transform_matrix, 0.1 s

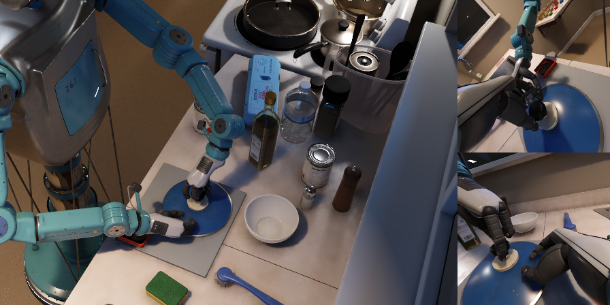R 481 -143 39, 17 76 -62, 98 -22 1, 9, tips 18 29 124, 16 64 124, 6 44 73. L 493 -79 78, 0 0 -100, 26 97 0, 15, tips -4 -27 125, 34 -68 126, 6 -44 70. Camera 814 -1000 1448, -16 61 -77, 94 33 6
right matrix: 0.131 0.976 0.174 0.481 0.606 -0.218 0.765 -0.143 0.784 0.006 -0.620 0.039; gripper: 0.009; thumb: 0.018 0.029 0.124; index: 0.016 0.064 0.124; middle: 0.006 0.044 0.073
left matrix: -0.967 0.256 -0.001 0.493 0.256 0.967 -0.003 -0.079 0.001 -0.004 -1.000 0.078; gripper: 0.015; thumb: -0.004 -0.027 0.125; index: 0.034 -0.068 0.126; middle: 0.006 -0.044 0.070

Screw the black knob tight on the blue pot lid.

right matrix: 0.137 0.977 0.166 0.480 0.614 -0.216 0.760 -0.142 0.778 -0.002 -0.629 0.032; gripper: 0.014; thumb: 0.015 0.026 0.124; index: 0.015 0.067 0.125
left matrix: -0.967 0.256 -0.003 0.493 0.256 0.967 -0.003 -0.079 0.002 -0.004 -1.000 0.078; gripper: 0.027; thumb: 0.015 -0.018 0.125; index: 0.016 -0.076 0.126; middle: 0.006 -0.044 0.069
